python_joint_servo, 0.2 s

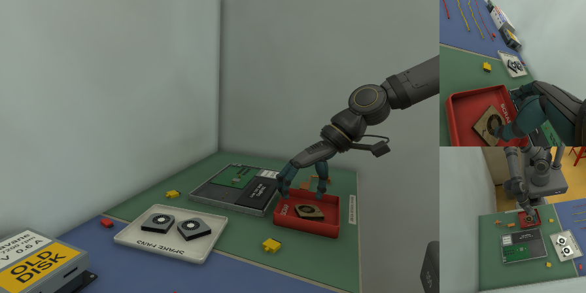R joints 116 44 84 131 -18 26 -56, 383 -138 51, 7 -2 -100, 87 49 5, 57, tips 13 4 105, 18 74 105, 3 74 105. Torso joints 439. Base. Camera 313 401 284, 42 -87 -26, -90 -44 2
arm.servo_j([2.030, 0.776, 1.474, 2.290, -0.321, 0.447, -0.985])
arm.gripper.move(0.057)
arm.move_thumb(0.013, 0.004, 0.105)
arm.move_index(0.018, 0.074, 0.105)
arm.move_middle(0.003, 0.074, 0.105)
torso.move(0.439)
base.move(0.000, 0.000, 0.000)

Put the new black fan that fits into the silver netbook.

arm.servo_j([1.938, 0.876, 1.538, 2.281, -0.383, 0.341, -1.098])
arm.move_index(0.018, 0.075, 0.105)
